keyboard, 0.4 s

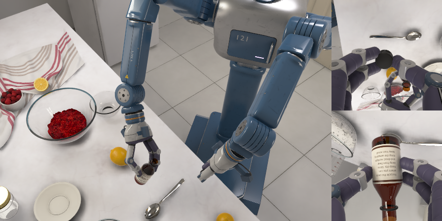R -67 857 492, 19 69 -70, 71 40 58, 33, tips 0 -25 145, 12 24 146, -12 26 146. L 108 792 443, -37 92 13, -66 -16 -73, 13, tips 0 14 145, 12 -17 146, -12 -15 146. Camera 1887, 0 76 65, 100 0 0

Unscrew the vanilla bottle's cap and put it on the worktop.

R> a85 r16 w27 k6 q5 j5 x15 L> d3 f12 s1 k1 e3 l2 x13
